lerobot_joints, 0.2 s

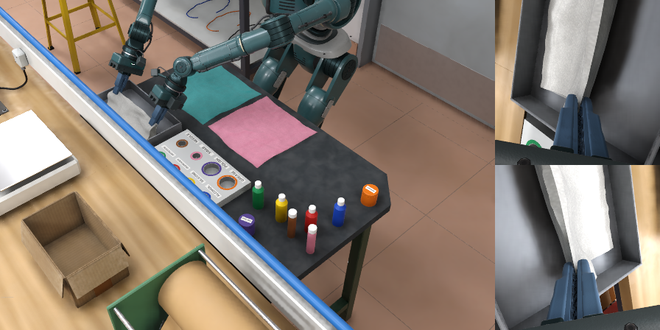R joints 93 24 -113 66 -107 42 -36, 700 -154 52, 61 9 -79, 79 0 61, 2. L joints 98 9 -125 60 -98 38 -26, 698 62 50, 61 -9 -79, -79 0 -61, 2. Torso joints 322. Base. Camera 1345 1301 1212, -45 -55 -71, -76 65 -1
{"right_j1.pos": 93.2, "right_j2.pos": 24.3, "right_j3.pos": -112.5, "right_j4.pos": 66.3, "right_j5.pos": -107.1, "right_j6.pos": 41.9, "right_j7.pos": -35.9, "right_grip.pos": 2, "left_j1.pos": 98.1, "left_j2.pos": 8.6, "left_j3.pos": -125.1, "left_j4.pos": 60.1, "left_j5.pos": -98.4, "left_j6.pos": 38.3, "left_j7.pos": -26.5, "left_grip.pos": 2, "t1.pos": 322.0, "forward.pos": 0.0, "left.pos": 0.0, "turn_left.pos": 0.0}

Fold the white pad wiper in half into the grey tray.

{"right_j1.pos": 92.9, "right_j2.pos": 25.2, "right_j3.pos": -112.9, "right_j4.pos": 68.4, "right_j5.pos": -107.0, "right_j6.pos": 42.6, "right_j7.pos": -35.1, "right_grip.pos": 2, "left_j1.pos": 97.0, "left_j2.pos": 10.1, "left_j3.pos": -123.1, "left_j4.pos": 62.5, "left_j5.pos": -100.2, "left_j6.pos": 40.1, "left_j7.pos": -25.6, "left_grip.pos": 2, "t1.pos": 321.2, "forward.pos": -0.1, "left.pos": 0.2, "turn_left.pos": 0.0}
